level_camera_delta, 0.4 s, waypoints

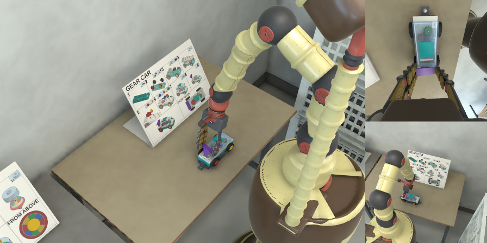R 87 1357 1046, -14 97 -18, 76 -1 -65, 53. Base. Camera 1446, -1 75 66, 100 1 0

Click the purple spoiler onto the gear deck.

R502493501501500499491 B500500500
